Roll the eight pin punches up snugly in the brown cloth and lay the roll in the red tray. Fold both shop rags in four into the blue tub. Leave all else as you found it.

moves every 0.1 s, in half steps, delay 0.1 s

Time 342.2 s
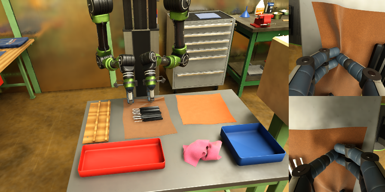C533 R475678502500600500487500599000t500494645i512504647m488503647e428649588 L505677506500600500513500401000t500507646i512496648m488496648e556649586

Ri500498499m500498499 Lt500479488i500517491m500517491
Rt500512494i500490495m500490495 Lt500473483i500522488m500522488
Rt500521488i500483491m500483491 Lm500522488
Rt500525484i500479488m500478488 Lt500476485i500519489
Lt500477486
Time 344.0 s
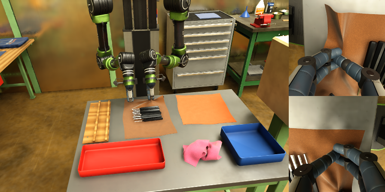C533 R475674502500600500487500599000t500496645i512503647m488503646e429650587 L505674505500600500513500401000t500502643i512500646m488500646e555649584

Rt500502499i500498499m500498499
Rt500499500i500500499m500501500
Rt500498500i500501500
Rt500499500i500499500
Rt500500499m500499500
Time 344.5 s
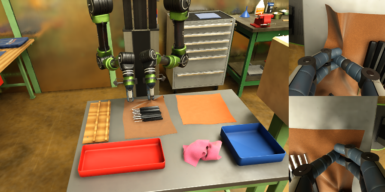C533 R475674502500600500487500599000t500496644i512504646m488503646e429650586 L505674505500600500513500401000t500502643i512500646m488500646e555649584

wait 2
Ri500499499
R500498504t500497501i500503500m500504500
R501500506502500502500t500486502i500514501m500515501
R501500510t500475502i500521501m500525501
R503500512t500475501i500525501m500525501
R503502514502500500500t500484500i500517500
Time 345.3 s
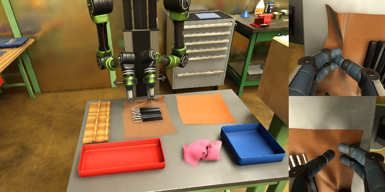C533 R475674502500600501487499599015t500483646i512514647m488515647e429650586 L505674505500600500513500401000t500502643i512500646m488500646e555649584

R503502514504500500500m500508500
R501502512t500498499
R501502510
R501502508502500500500t500501500m500499500
R501504506m500499499
